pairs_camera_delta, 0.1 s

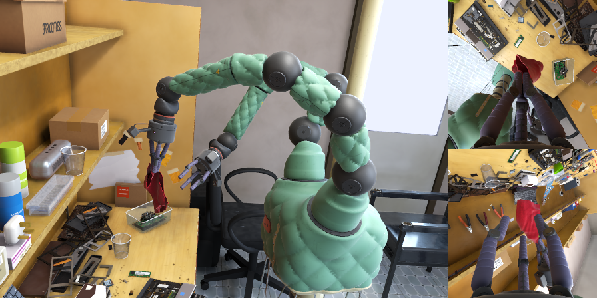R -131 118 1331, -59 59 -55, 81 40 -44, 50. L -211 60 1177, -21 96 20, -89 -27 35, 3. Camera 829, 8 -93 -35

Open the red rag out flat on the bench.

R: position x=+0 y=+0 z=+0 rotation rx=+0.1 ry=+0.0 rz=+0.0 | L: grip=-3
